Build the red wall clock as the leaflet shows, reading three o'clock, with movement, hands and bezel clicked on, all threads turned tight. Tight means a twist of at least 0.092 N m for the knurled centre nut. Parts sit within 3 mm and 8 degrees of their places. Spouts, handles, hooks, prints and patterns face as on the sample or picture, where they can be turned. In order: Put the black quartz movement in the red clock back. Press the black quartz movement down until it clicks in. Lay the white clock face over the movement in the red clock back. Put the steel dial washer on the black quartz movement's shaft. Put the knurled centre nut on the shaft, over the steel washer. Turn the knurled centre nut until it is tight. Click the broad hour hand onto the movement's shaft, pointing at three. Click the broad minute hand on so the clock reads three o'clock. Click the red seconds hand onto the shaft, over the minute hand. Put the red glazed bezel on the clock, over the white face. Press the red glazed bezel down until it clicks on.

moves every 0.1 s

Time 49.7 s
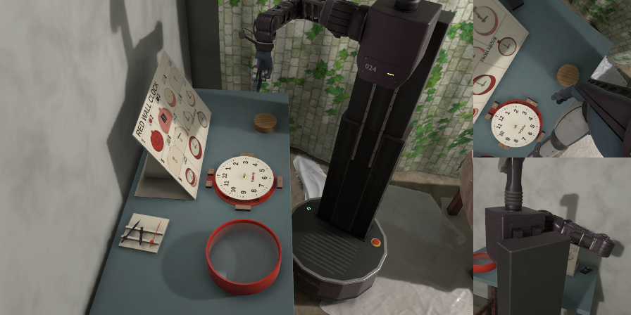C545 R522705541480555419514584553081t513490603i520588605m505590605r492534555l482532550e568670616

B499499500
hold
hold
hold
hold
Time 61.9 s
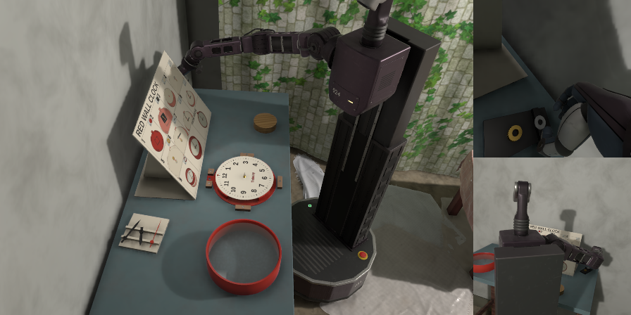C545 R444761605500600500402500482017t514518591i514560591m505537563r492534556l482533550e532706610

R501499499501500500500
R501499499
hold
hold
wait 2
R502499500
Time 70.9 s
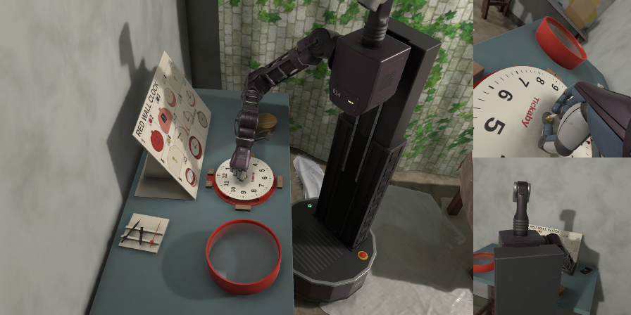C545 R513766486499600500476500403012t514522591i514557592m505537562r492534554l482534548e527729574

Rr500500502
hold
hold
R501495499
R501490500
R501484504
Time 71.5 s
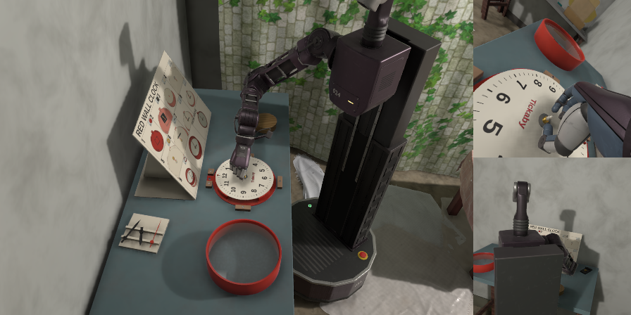C545 R513763486499600500476500403012t514522591i514557592m505537562r492534556l482533550e527729574

R501480511500502500500t500497500i500503500
R501480524500505500500
R502484538500508500500t500498500
R502491551500509500500
R500495560500510500500
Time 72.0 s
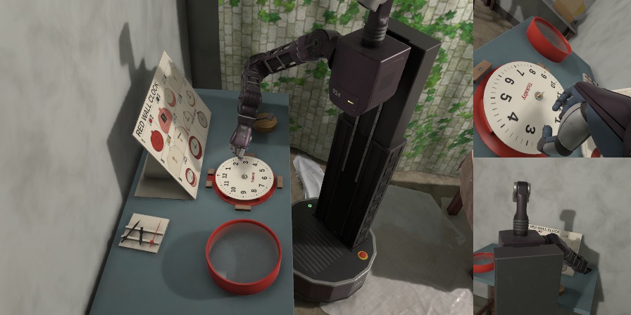C545 R513755505499600499464499407016t514520591i514560592m505537562r492534556l482533550e527721590

R498498564500511500500
R497498562500511500500
R495498558501511500500
R493498555501510500500
R492498554500509500500
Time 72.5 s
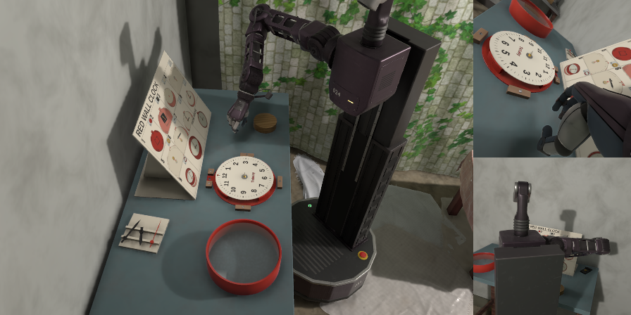C545 R509754537498600499446498416016t514520591i514560592m505537562r492534556l482533550e531684616

R491498556500508499500e499415495
R487497562501510498500
R485498564501512499500
R482500563501512500500
R478501560500512500500
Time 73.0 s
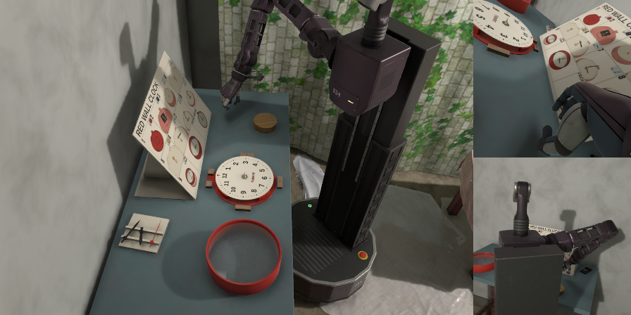C545 R500753570499600499431499427016t514520591i514560592m505537562r492534556l482533550e538657619

R474502556500512499500
R470503553501512500500
R463505548501513500500
R457507543501513500500
R450509533501514500500
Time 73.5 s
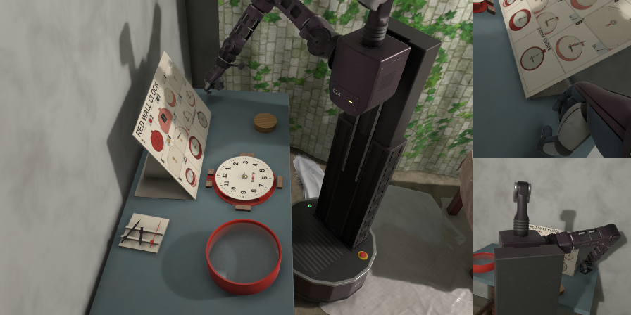C545 R481756596500600499416500445016t514520591i514560592m505537562r492534556l482533550e542661622

R446510522501513500500
R451511511501511500500
R461510502500509501500e481529490
R467509498500507501500e490533495
R472507497500506501500
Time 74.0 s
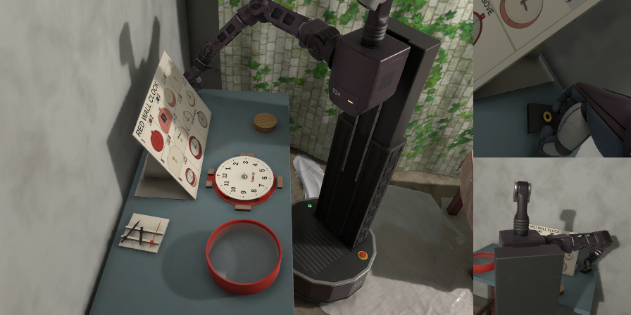C545 R459760600500600499409500459016t514520591i514560592m505537562r492534556l482533550e530673616

R478507498500506501500
R485504498500504501500
R494501498501502501500
hold
R501499498
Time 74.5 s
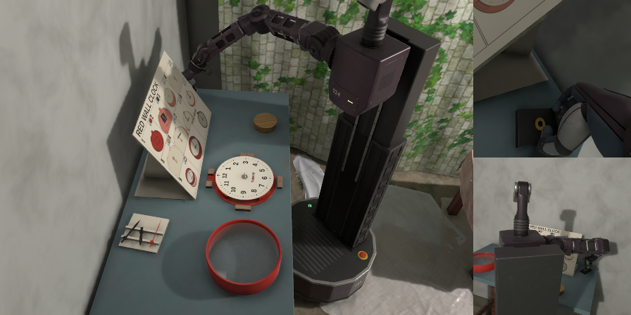C545 R452762600500600500406500465016t514520591i514560592m505537562r492534556l482533550e531684616

hold
hold
R501500499
R502503499
R502507499
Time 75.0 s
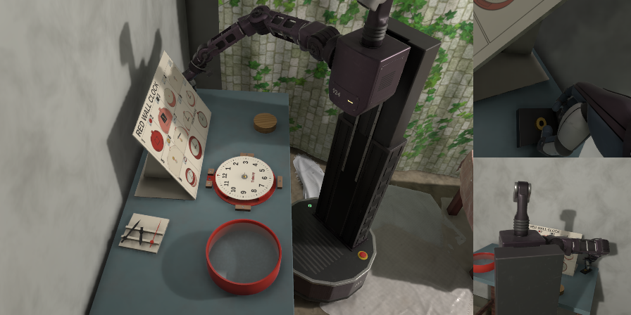C545 R453763600500600500407500464016t514520591i514560592m505537562r492534556l482533550e531685616

R502511499
R502513499
R502511499
R501507499
R501503498
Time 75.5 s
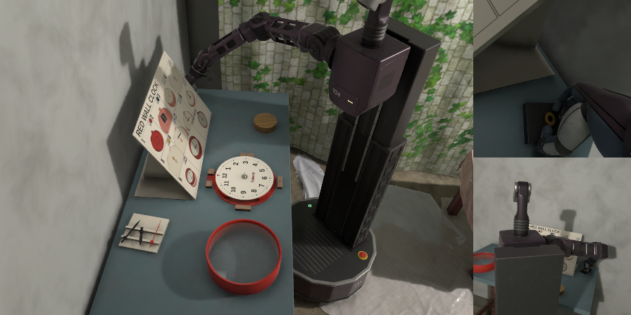C545 R453769600500600500407500464016t514520591i514560592m505537562r492534556l482533550e532691615

hold
R501499499
Rt500505500i500494500
hold
hold
Ri501494500
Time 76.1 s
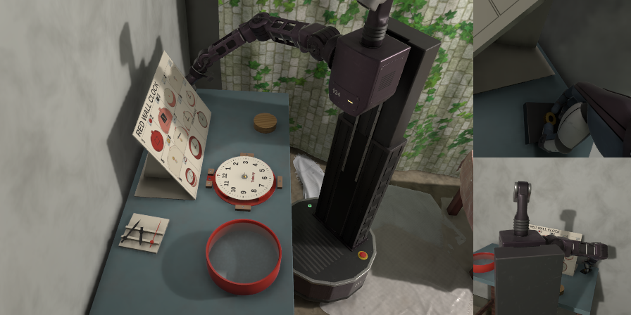C545 R453769600500600500407500464010t514523591i514555592m505537562r492534556l482533550e532692615

Ri501494500
Rt500499500i500498499
Rt500500499i500498498r500500499l500500499
Rt501503498i501497497m500500498r500500498l500500498
Rm500500497
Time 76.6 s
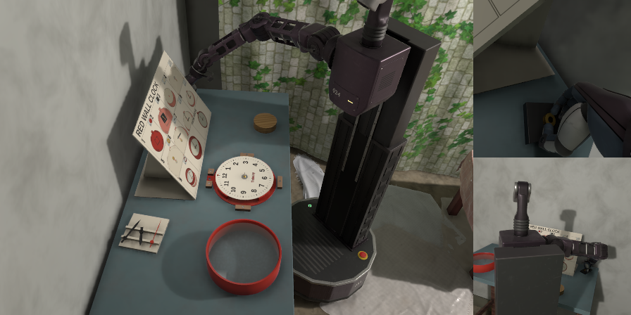C545 R453769600500600500407500464008t514523590i515551591m505537562r492534555l482533549e532692615

Rt501505498i501496499r500500498l500500498
Rt500504499m500500497r500500498l500500498
Rr500500498
Ri500495498m500500498r500500498l500501498
hold
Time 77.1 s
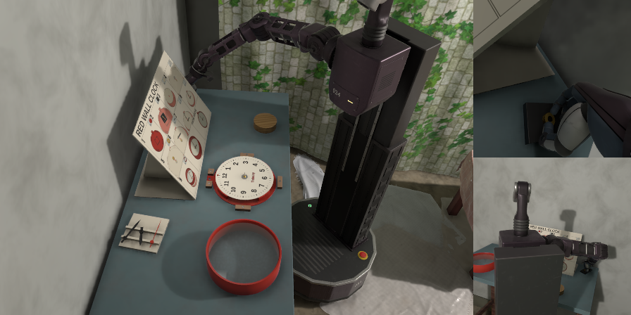C545 R453769600499600500407499464007t515524590i515552592m505537557r492534552l482533547e532692615

R501498499
R501495499r499501499
R502489498
R505483497t500505498i501495498m500500499r500501499l500500499
R513481493t500506497i501493497m500500498r500501498
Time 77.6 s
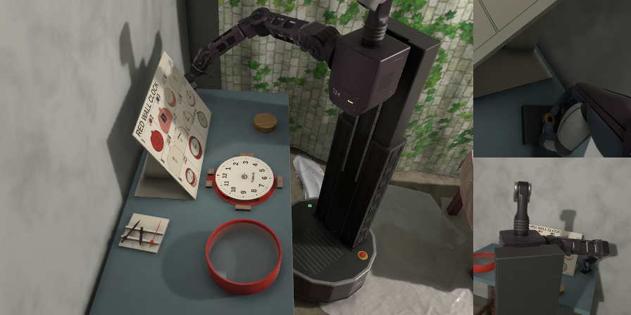C545 R454765600499600500407500464007t515524591i515551592m505537557r491535550l482534546e531685616

R521481489
R531485485t500507497i501492497m500500498r500501498l500501498
R539488484
R544491483
R545493482m500501498r500500499e507473499
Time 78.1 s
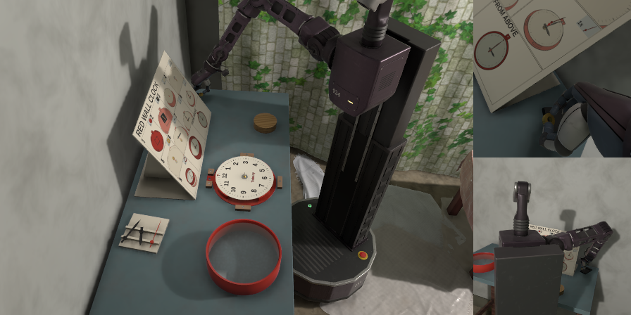C545 R471758593499600500406499465007t515524591i515551593m505537554r492536548l482535543e530660613

R542494482499500499500
R535495484
R525496487
R517498491
R509499495
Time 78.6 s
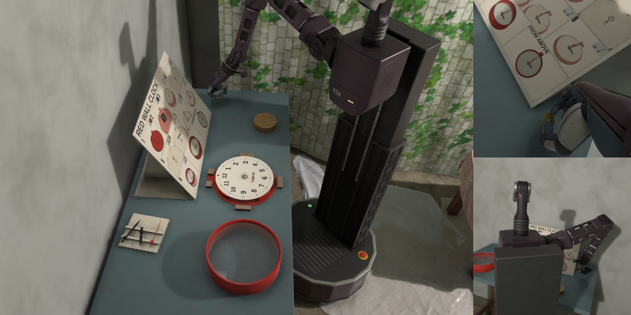C545 R487755587500600500406500465008t515524591i515551593m505538553r492536547l482535543e532651612

hold
hold
hold
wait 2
R499500498
hold
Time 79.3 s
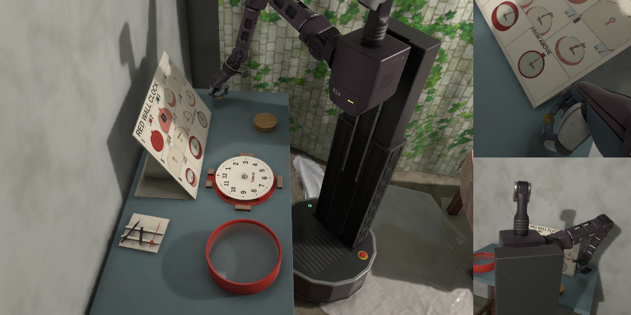C545 R488755586500600499406500465008t515524591i515551593m505538553r492536547l482535543e532651612

R500500499
hold
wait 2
R500496499e498496499
R500489499e498489499
R501482499e500483500
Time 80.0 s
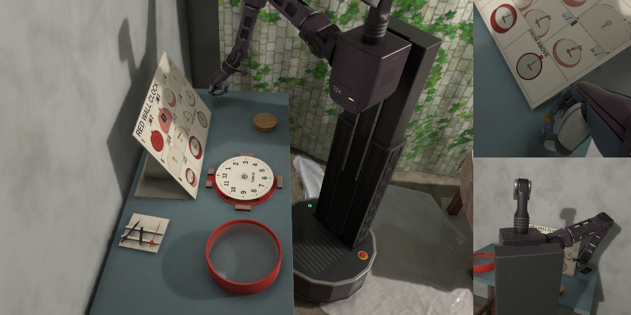C545 R488752586500600499406500465008t515524591i515551593m505538553r492536547l482535543e532649612

R501476498e502478500
R501474499e502476500
R501475499e501477500
R500477499e501479501
R500479499e501480501
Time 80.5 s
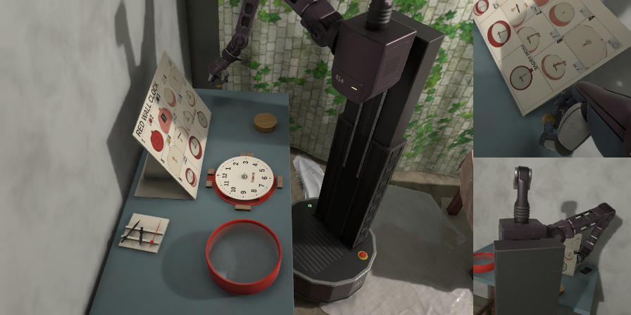C545 R488740586500600499406500465008t515524591i515551593m505538553r492536547l482535543e532636611

R500480499e500482501
R501480499e500481501
R501479499e500481501
R501479498e500481501
R500482498e499484501
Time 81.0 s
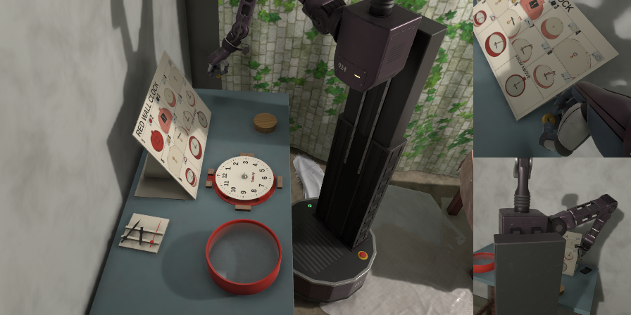C545 R488728586500600499406500465008t515524591i515551593m505538553r492536547l482535543e532625611

R500488499e498489502
Re499496502
hold
hold
hold
hold
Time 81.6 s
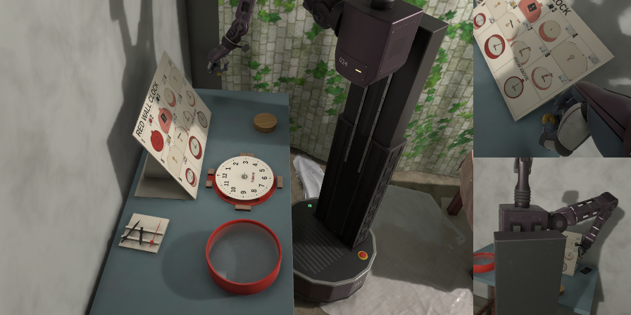C545 R488727586500600499406500465008t515524591i515551593m505538553r492536547l482535543e532622612

B501501500
B504505500
B509511500
B516518500
B522525500
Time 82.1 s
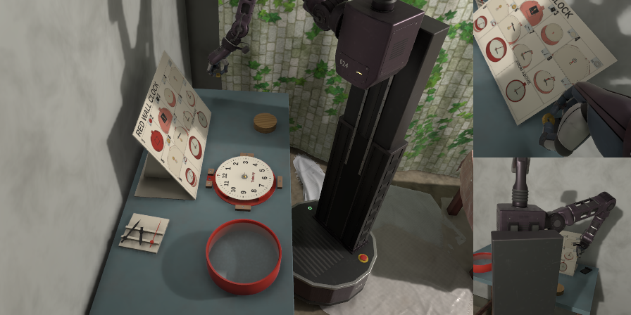C545 R488727583500600499406500465008t515524591i515551593m505538553r492536547l482535543e531622606

B527532500
B532538500
B537542500
B539545500
B542549500
